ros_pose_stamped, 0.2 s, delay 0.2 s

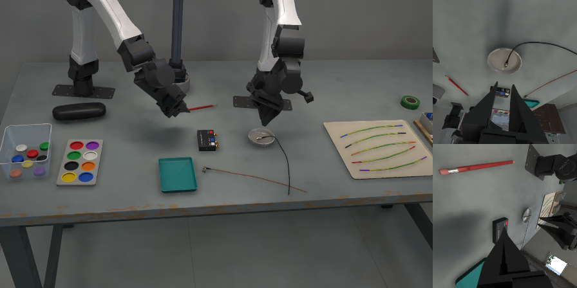R 243 53 80, -9 71 -70, -34 64 69, 0. L 270 282 81, 6 -43 -90, 99 12 1, 28. Camera 1381 96 865, -78 4 -62, -1 100 7
right_pose: {position: {x: 0.2427, y: 0.0531, z: 0.0802}, orientation: {x: -0.175, y: 0.904, z: 0.388, w: 0.028}}
right_gripper: {position: 0.0000}
left_pose: {position: {x: 0.2704, y: 0.2821, z: 0.0807}, orientation: {x: 0.647, y: 0.730, z: -0.141, w: 0.169}}
left_gripper: {position: 0.0279}

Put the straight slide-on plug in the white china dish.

right_pose: {position: {x: 0.2428, y: 0.0534, z: 0.0803}, orientation: {x: -0.175, y: 0.904, z: 0.389, w: 0.028}}
left_pose: {position: {x: 0.2686, y: 0.2820, z: 0.0922}, orientation: {x: 0.647, y: 0.730, z: -0.143, w: 0.168}}
